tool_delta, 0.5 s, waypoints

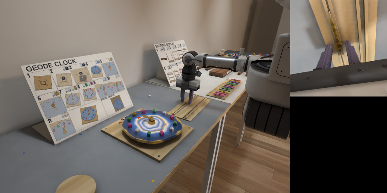R 221 399 909, 1 100 1, 81 0 -58, 32. Base. Camera 426, 1 38 92, 100 -1 0

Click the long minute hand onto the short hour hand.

R500500500500500500468 B500500500
